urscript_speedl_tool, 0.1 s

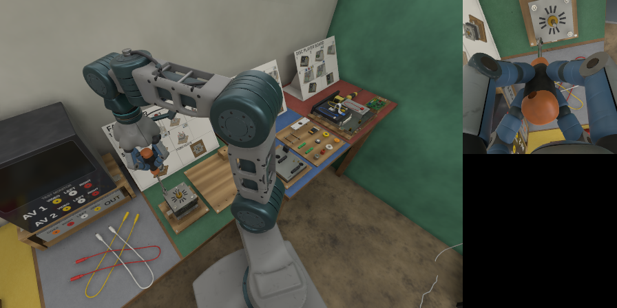R -240 462 386, 0 100 0, -29 0 -96, 23, tips 0 -21 156, 23 0 156, 0 21 156, -23 0 157. Base. Camera 1562, 0 75 66, 100 0 0

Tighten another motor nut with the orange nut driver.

speedl(in_tool([0.000, 0.000, 0.000, 0.00, 0.00, 0.00]), a=5)
rq_move(241)
set_thumb([0.000, 0.000, 0.000])
set_index([0.000, 0.000, 0.000])
set_middle([0.000, 0.000, 0.000])
set_ring([0.000, 0.000, 0.000])
set_base([0.000, 0.000, 0.00])
